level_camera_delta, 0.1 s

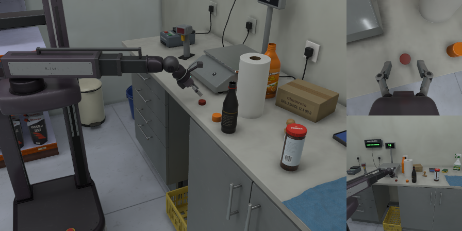R 115 714 1438, 65 74 15, 22 0 -98, 54. Camera 781, 0 51 86, 100 0 0

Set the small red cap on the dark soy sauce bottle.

R500527500500500499500
